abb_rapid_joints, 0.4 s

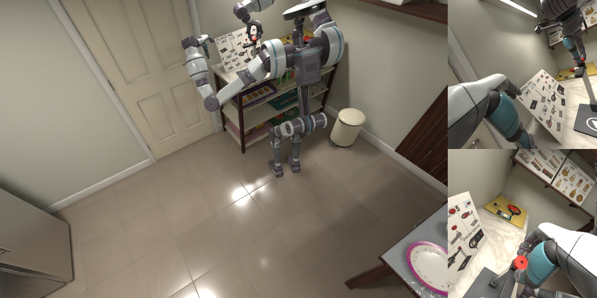R joints 158 -4 -102 98 124 -110 172, 500 175 1182, 0 -1 -100, 17 -99 1, 31, tips 21 32 153, 35 84 155, 8 82 155. L joints 30 54 47 113 102 -87 -17, 529 528 1160, 30 -39 -87, -76 45 -46, 119, tips 21 14 152, 30 -130 154, 6 -130 154. Torso joints 418. Base. Camera -1176 701 1976, 63 -5 -77, -22 -97 -11
T_ROB_R: MoveAbsJ [158.3,-4.2,-102.3,98.5,124.1,-109.5,172.3], vmax, fine, tool0;
T_ROB_R: g_MoveTo 31.0;
T_ROB_R: Set_thumb [21.0,31.5,152.9];
T_ROB_R: Set_index [34.6,83.5,155.2];
T_ROB_R: Set_middle [8.3,82.3,154.6];
T_ROB_L: MoveAbsJ [30.2,54.1,46.9,112.6,102.4,-87.3,-16.9], vmax, fine, tool0;
T_ROB_L: g_MoveTo 119.0;
T_ROB_L: Set_thumb [21.4,13.5,151.9];
T_ROB_L: Set_index [29.9,-129.6,153.6];
T_ROB_L: Set_middle [5.8,-130.1,154.5];
Set_torso [418.4];
Set_base [0.0,0.0,0.0];

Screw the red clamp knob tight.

T_ROB_R: MoveAbsJ [158.0,-4.0,-101.8,98.8,123.2,-109.7,171.5], vmax, fine, tool0;
T_ROB_R: g_MoveTo 42.3;
T_ROB_R: Set_thumb [21.1,26.9,152.9];
T_ROB_R: Set_index [33.6,90.3,154.2];
T_ROB_R: Set_middle [9.3,89.5,154.5];
Set_base [-0.1,0.0,0.0];
